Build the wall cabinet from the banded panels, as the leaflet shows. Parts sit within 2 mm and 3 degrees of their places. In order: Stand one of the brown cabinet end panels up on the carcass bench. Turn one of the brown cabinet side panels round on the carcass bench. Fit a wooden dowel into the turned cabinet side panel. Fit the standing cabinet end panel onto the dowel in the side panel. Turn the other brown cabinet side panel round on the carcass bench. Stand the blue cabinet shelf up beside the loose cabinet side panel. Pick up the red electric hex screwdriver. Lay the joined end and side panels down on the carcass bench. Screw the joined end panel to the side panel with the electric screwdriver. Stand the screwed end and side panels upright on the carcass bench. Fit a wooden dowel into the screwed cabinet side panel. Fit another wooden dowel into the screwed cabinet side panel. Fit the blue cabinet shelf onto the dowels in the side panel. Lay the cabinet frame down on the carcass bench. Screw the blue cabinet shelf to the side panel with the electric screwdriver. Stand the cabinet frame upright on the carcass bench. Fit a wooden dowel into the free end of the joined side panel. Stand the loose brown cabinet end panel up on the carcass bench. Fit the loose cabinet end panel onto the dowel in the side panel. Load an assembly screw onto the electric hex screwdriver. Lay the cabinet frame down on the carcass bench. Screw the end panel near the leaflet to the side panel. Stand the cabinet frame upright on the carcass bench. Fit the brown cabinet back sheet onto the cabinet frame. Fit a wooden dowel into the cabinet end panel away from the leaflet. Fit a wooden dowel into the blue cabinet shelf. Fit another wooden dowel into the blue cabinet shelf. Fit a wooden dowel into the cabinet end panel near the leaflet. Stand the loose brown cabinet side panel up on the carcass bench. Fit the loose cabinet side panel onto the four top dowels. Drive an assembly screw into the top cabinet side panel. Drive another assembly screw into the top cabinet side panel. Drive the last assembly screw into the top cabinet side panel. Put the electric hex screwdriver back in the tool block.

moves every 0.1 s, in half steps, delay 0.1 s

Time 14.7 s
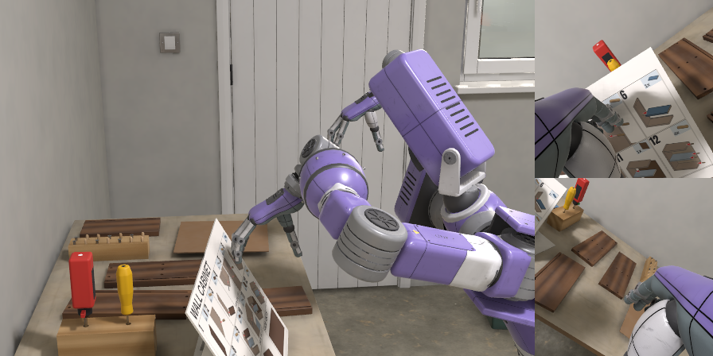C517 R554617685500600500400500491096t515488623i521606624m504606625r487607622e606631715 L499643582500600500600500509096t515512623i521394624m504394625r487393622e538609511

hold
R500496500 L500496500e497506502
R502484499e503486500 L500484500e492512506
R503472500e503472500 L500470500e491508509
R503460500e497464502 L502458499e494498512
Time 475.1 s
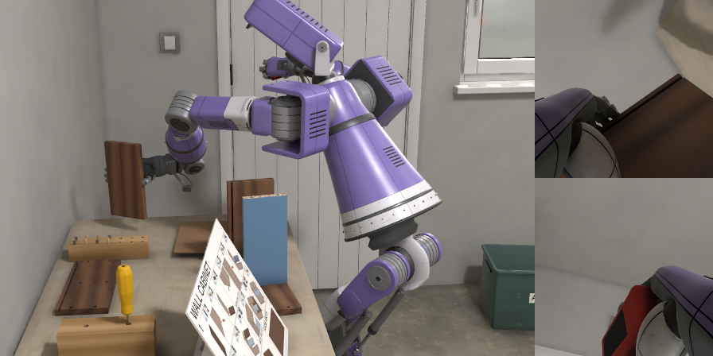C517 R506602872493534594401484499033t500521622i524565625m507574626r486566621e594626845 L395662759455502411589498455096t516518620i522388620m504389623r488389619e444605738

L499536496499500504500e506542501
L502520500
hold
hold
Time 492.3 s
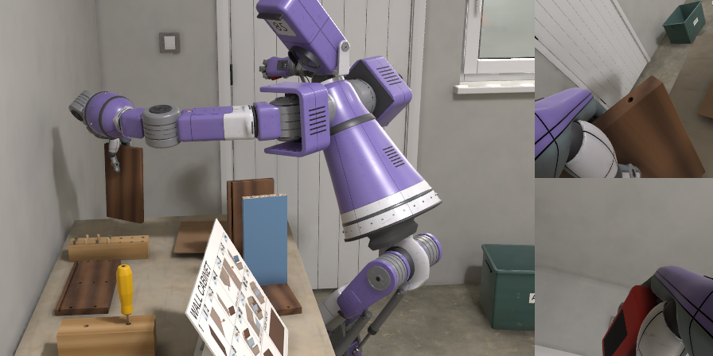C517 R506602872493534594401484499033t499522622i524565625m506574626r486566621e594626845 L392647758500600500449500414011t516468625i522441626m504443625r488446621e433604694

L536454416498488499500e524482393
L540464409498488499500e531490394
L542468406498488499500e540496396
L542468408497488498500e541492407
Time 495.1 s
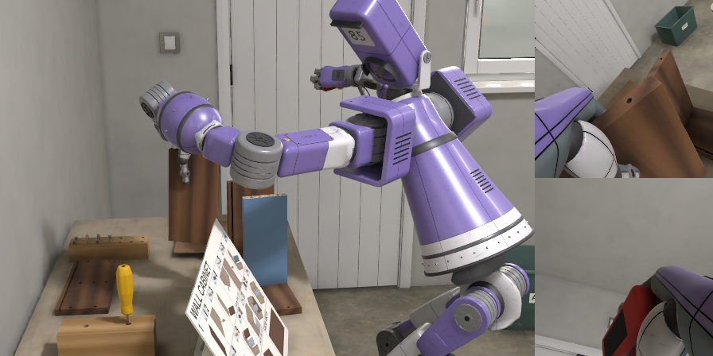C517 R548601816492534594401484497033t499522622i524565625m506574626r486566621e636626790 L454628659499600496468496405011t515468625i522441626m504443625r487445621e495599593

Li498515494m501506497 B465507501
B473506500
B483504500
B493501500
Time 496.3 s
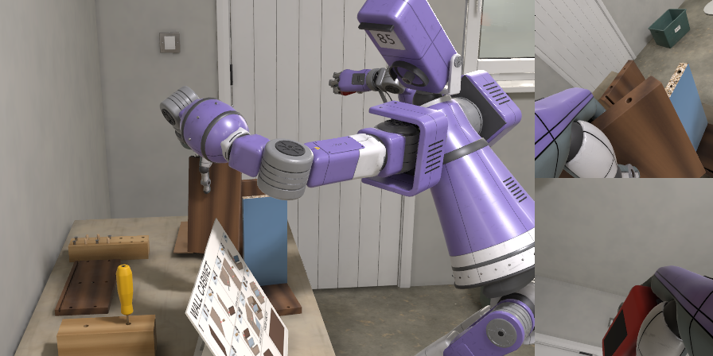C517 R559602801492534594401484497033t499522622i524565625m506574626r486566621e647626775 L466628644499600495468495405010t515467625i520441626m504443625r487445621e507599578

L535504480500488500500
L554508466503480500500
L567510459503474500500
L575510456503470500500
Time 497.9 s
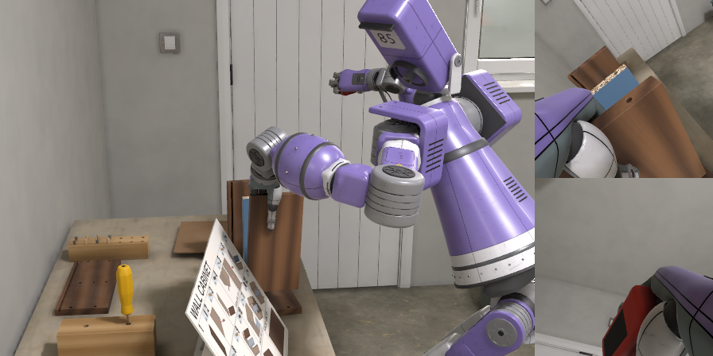C517 R559602801492534594401484497033t500521622i524565625m506574626r486566621e647626775 L500643624500600500513500401010t515467625i520441626m504443625r487445621e554604551

L499524502502504494500
L497530500502506494500
L498526499502506494500e490506502
L500520500t498478492m500505498r501502499e493508502
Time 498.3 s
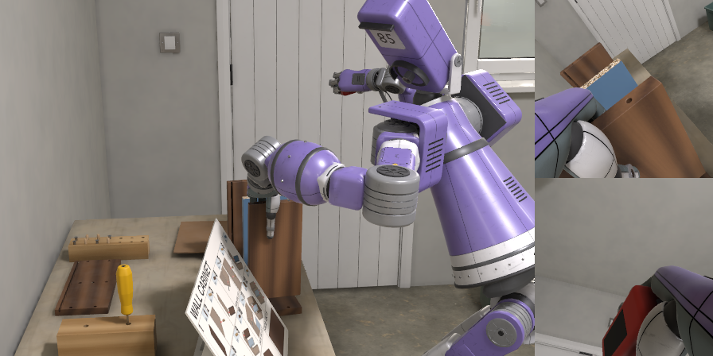C517 R559602801492534594401484497033t500521622i524565625m506574626r486566621e647626775 L500648625504600501510501401010t515467625i520441626m504443625r487445621e553603552

L500514500
L500508500
hold
hold
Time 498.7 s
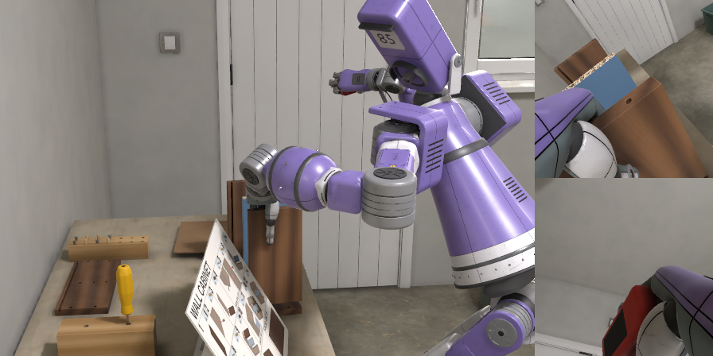C517 R559602801492534594401484497033t500521622i524565625m506574626r486566621e647626775 L500651625505600501509501400011t514467625i520441626m504443626r488444622e552605552

hold
hold
L501506498
L501512498
L500516500
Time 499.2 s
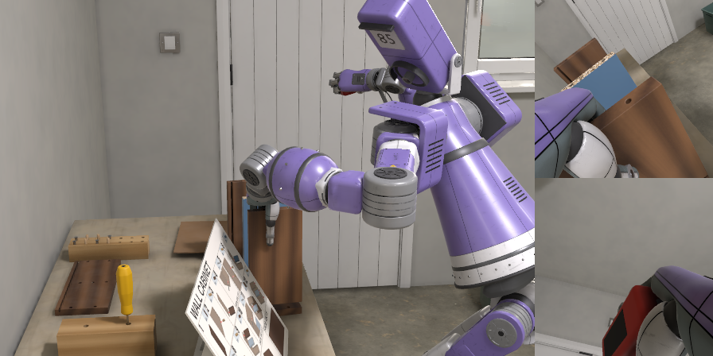C517 R559602801492534594401484497033t500521622i524565625m506574626r486566621e647626775 L500652625504600501509501400010t514467625i520441626m504443625r488444621e552604552

L500520500498500499500
L498524499
L500526497t500478492i500514495r500502499
L500528497
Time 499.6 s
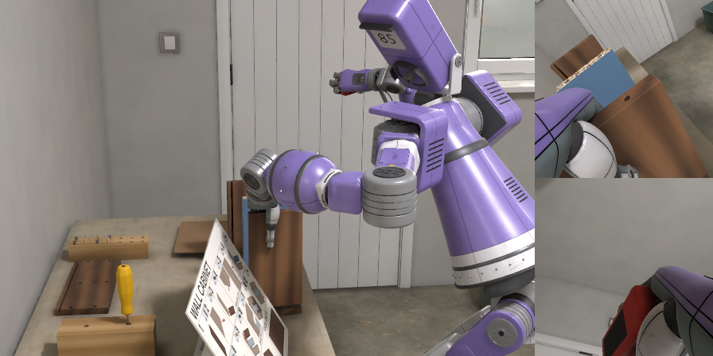C517 R559602801492534594401484497033t500521622i524565625m506574626r486566621e647626775 L500654625504600501509501400010t514468624i520442625m504443625r488444621e552604552

L500528497
hold
L501516498t503477492i499513495m500506497
hold
hold
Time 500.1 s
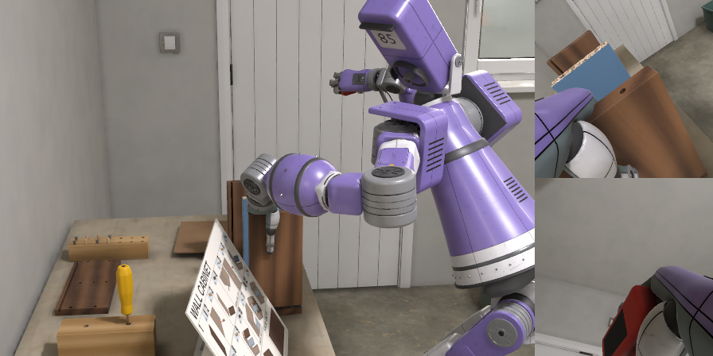C517 R559602801492534594401484497033t500521622i524565625m506574626r486566621e647626775 L500656625504600501510501400010t514468624i522442626m504443625r488444621e552604552

hold
L501520498
L501524498
L500524497
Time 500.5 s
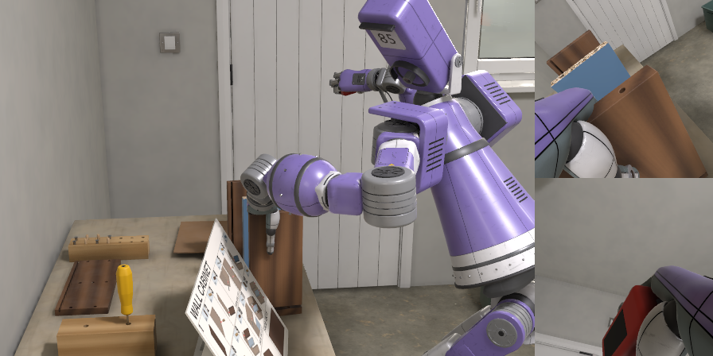C517 R559602801492534594401484497033t500521622i524565625m506574626r486566621e647626775 L500657625504600501510501400010t515468625i522442625m503443625r488445621e552604552

hold
L501524498
L503526497
hold
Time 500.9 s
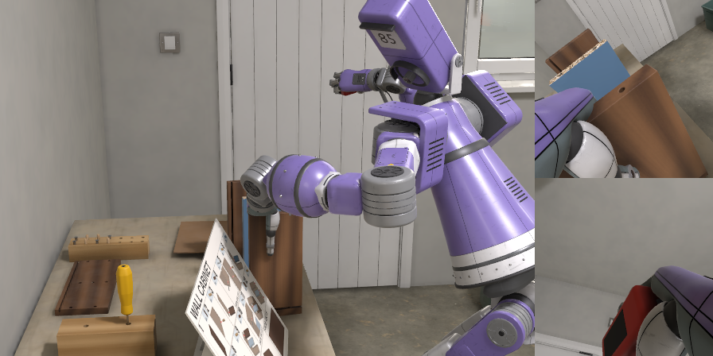C517 R559602801492534594401484497033t500521622i524565625m506574626r486566621e647626775 L500658625504600501510501400010t515468625i522442625m503444625r488445621e552604552

L501524498
hold
L501524496
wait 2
L504528498
L506530499
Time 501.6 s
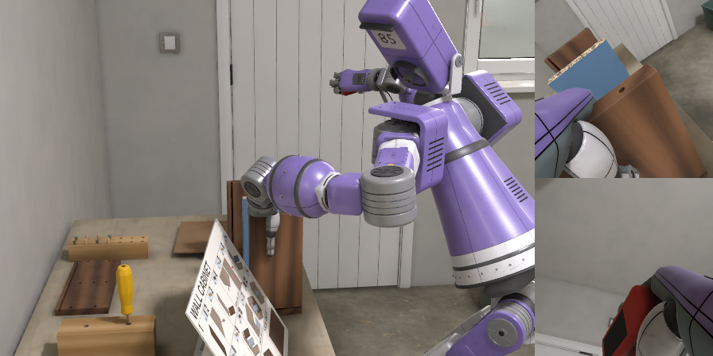C517 R559602801492534594401484497033t500521622i524565625m506574626r486566621e647626775 L500658625504600501510500400010t515468625i522442625m503444624r488445621e552604552

L503530497
L501528496
hold
hold
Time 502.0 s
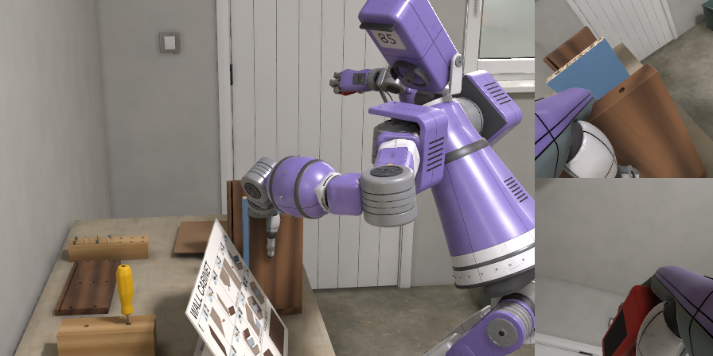C517 R559602801492534594401484497033t500521622i524565625m506574626r486566621e647626775 L500659625504600501510500400010t515469625i522443625m503444624r488445621e552604552

L501520496t501488497i499506498m500502499
L501510496t499500500i500501500m500501500r500501500
L503502497t500501500i500499500m500499500r500499500
L503496497t500501500i500499500m500498500r500498500
L503496497t500502500i500498500m500498500r500497500
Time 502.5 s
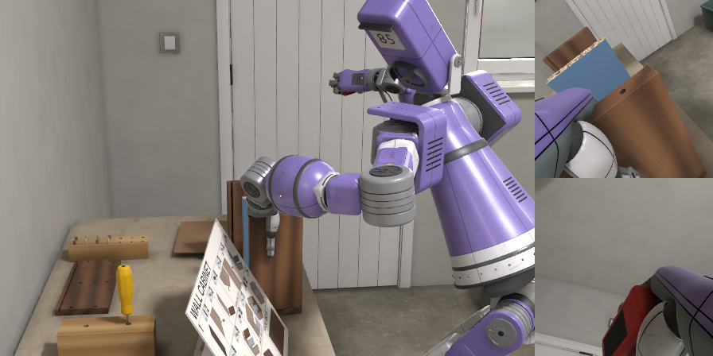C517 R559602801492534594401484497033t500521622i524565625m506574626r486566621e647626775 L500658625505600500509500400014t515471625i522441626m503443625r488444621e552604552

Lt500502500i500498500m500498500r500497500
Lt500507499i500491499m500490500r500489500
L500500500i500487499m501488500r500488500
Li500491500r500489500
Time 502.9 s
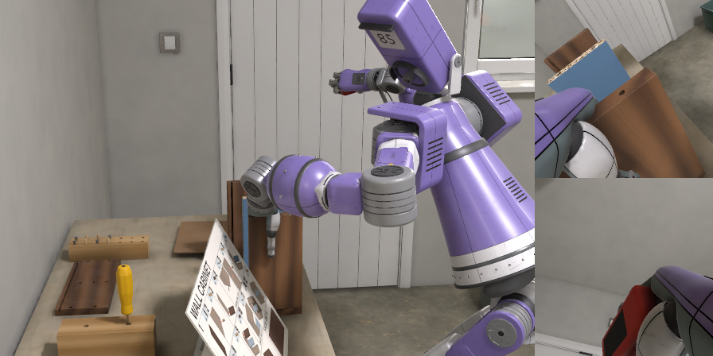C517 R559602801492534594401484497033t500521622i524565625m506574626r486566621e647626775 L500658625505600501509500400025t514475625i522434625m503435625r488436621e552604552

hold
L500496500i499501500
L500478500
L500458500
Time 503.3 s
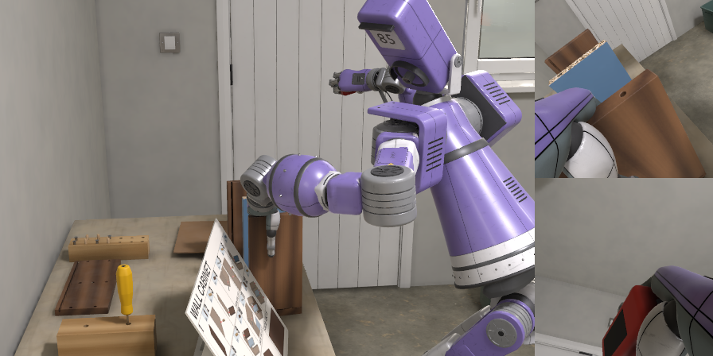C517 R559602801492534594401484497033t500521622i524565625m506574626r486566621e647626775 L500657625505600501509500400034t514478624i521428625m504429625r488428621e552604552

L500438500499498502500e504502498
L500424500e497504500
L499422502
L499428502
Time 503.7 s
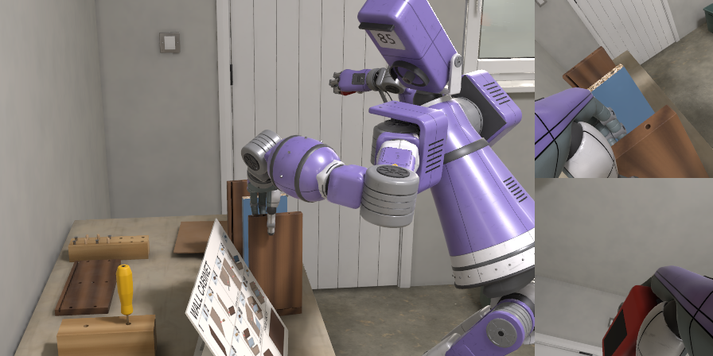C517 R559602801492534594401484497033t500521622i524565625m506574626r486566621e647626775 L500642625504600500510500401034t514478624i521429625m504429625r488428621e552604552

L499446502500500500500
L500462500
L500482500
hold
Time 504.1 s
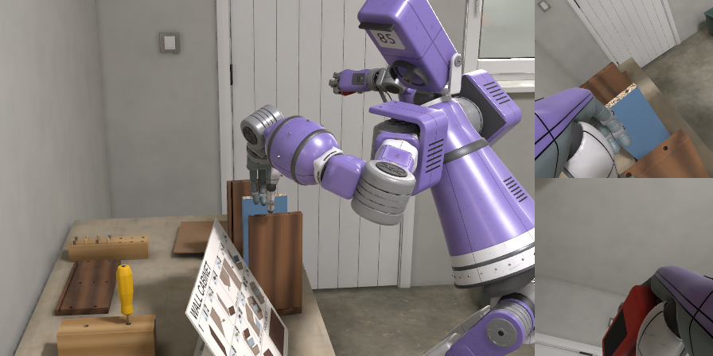C517 R559602801492534594401484497033t500521622i524565625m506574626r486566621e647626775 L500631625504600500510500401034t514478624i521429625m504429625r488428621e550602552

hold
hold
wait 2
Le507482498
Le513462497
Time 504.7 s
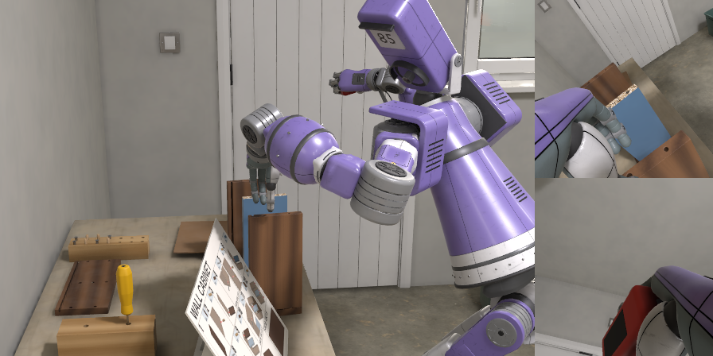C517 R559602801492534594401484497033t500521622i524565625m506574626r486566621e647626775 L500631625504600500510500401034t514478624i521429625m504429625r488428621e549602552

Le514454499
Le516452500
Le513452503
Le511450506
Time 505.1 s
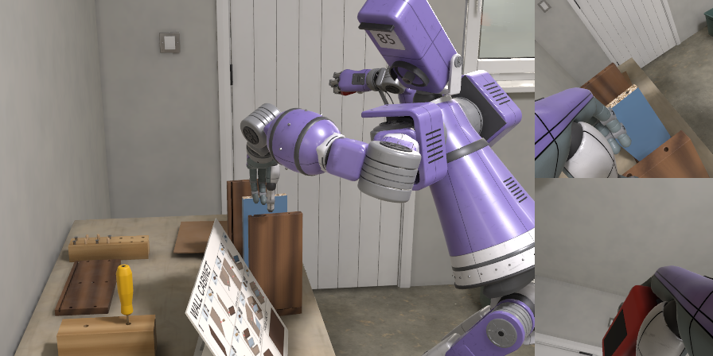C517 R559602801492534594401484497033t500521622i524565625m506574626r486566621e647626775 L500631625504600500510500401034t514478624i521429625m504429625r488428621e552593552

Le512448507
Le511452509
hold
hold
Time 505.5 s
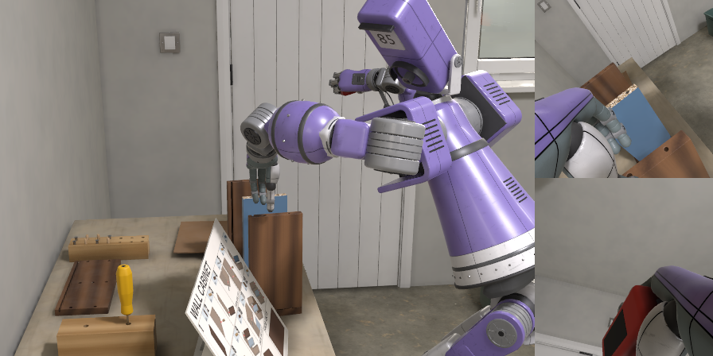C517 R559602801492534594401484497033t500521622i524565625m506574626r486566621e647626775 L500631625504600500510500401034t514478624i521429625m504429625r488428621e554582554

hold
L514482501497502503500t501505500i500494500m500494500r500494501e512488502
L527462504493504505500
L543440507486506507500r500496500
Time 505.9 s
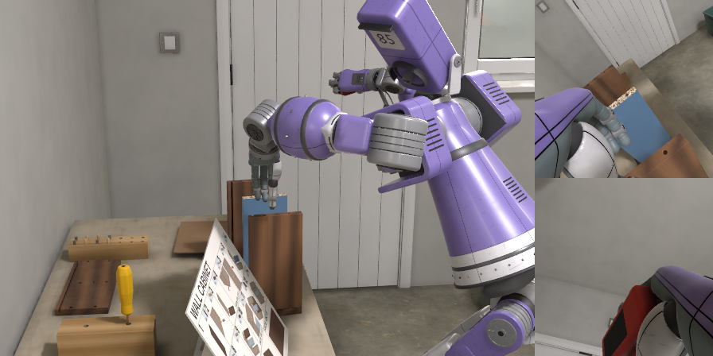C517 R559602801492534594401484497033t500521622i524565625m506574626r486566621e647626775 L502628625502600499509498400040t515480624i521426625m504425625r488425622e555580554

L554426511482506509500
L558418512482508509500e513486503
L561416511481508508500e497494503
L561414511480508509500
